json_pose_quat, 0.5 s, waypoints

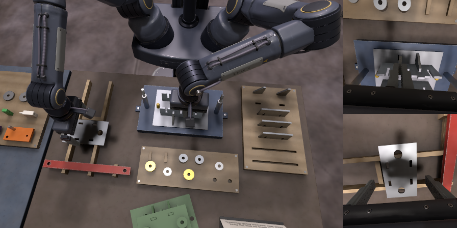R 517 -335 68, 0 0 -100, 100 0 0, 108. L 448 25 87, 0 0 -100, -3 -100 0, 5. Base. Camera 765 11 801, -40 -5 -91, -10 100 -2
{"right": {"position": [0.517, -0.335, 0.068], "rotation": [0.001, -0.706, -0.709, -0.001], "gripper": 0.108}, "left": {"position": [0.448, 0.025, 0.087], "rotation": [0.001, -1.000, 0.017, 0.001], "gripper": 0.005}, "base": [0.000, 0.000, 0.000]}

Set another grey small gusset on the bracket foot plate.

{"right": {"position": [0.517, -0.335, 0.069]}, "left": {"position": [0.448, 0.025, 0.072], "rotation": [0.001, -1.000, 0.002, 0.001], "gripper": 0.000}}
